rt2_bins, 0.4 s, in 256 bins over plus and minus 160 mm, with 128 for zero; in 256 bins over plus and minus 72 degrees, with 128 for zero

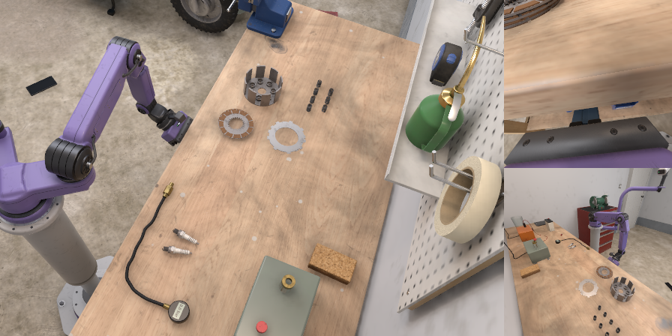R 484 121 56, 58 -57 -58, -70 -71 0, 0. Camera 223 -614 1260, 27 43 -86, 91 -40 9

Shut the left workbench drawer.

0 133 124 128 128 128 128 255
